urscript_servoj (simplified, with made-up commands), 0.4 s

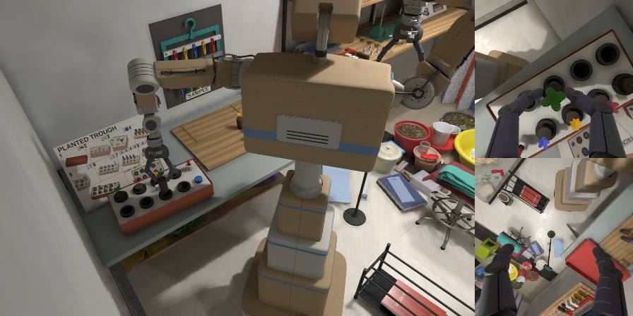R joints 153 33 -112 115 -84 52 74, 291 -251 528, 0 0 -100, 0 100 0, 126, tips 0 -74 146, 0 74 147. L joints 68 131 -128 108 -52 -3 -8, -147 556 163, -29 -11 -95, -35 94 0, 31, tips 0 23 146, 0 -24 146. Torso joints 659. Base. Camera -975 -89 1127, 70 27 -66, 31 -95 -5
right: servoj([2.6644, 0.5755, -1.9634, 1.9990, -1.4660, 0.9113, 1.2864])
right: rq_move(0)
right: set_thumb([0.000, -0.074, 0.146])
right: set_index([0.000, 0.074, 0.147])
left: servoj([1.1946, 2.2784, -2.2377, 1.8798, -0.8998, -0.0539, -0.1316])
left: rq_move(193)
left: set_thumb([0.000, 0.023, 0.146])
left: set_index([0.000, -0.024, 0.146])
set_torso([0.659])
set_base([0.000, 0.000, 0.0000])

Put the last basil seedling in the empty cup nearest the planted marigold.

right: servoj([2.6623, 0.5754, -1.9620, 2.0013, -1.4637, 0.9096, 1.2908])
left: servoj([1.3414, 2.2222, -2.4104, 1.7778, -0.8493, -0.0884, -0.1569])
left: rq_move(223)
left: set_thumb([0.000, 0.010, 0.142])
left: set_index([0.000, -0.005, 0.140])
set_torso([0.660])
set_base([0.000, 0.000, -0.0005])
